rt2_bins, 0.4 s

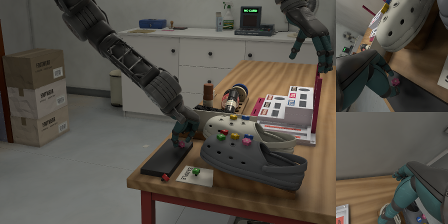R 432 -334 284, 14 4 -99, -49 -87 -10, 96, tips 15 -12 123, 21 106 124, 4 106 125, -13 107 122. L 301 -25 40, 15 30 -94, -94 35 -4, 18, tips 16 -24 124, 16 -70 126, 7 -43 74, -10 -40 66. Base. Camera -620 -507 476, 82 47 -32, 50 -87 0

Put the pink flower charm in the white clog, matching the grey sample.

0 128 128 128 128 128 128 0 128 128 128 128 128 128 128 128 128 128 128 128 128 128 125 128 128 128 212 128 126 128 128 130 128 128 128 128 128 128 128 128 128 128
